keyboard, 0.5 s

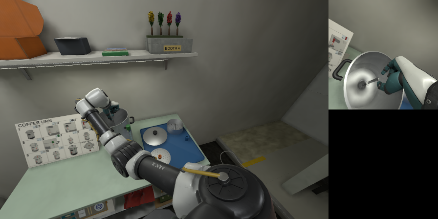R -331 445 545, 0 100 0, -12 0 99, 13, tips 15 27 124, 15 66 126, 6 43 74, -10 40 66, -21 39 59. Base. Head -46 35. Camera 747, 1 58 82, 100 -1 0

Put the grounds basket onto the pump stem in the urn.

> d67 r26 w32 e1 j1 z6 thumb 0 -4 0 index 0 4 0
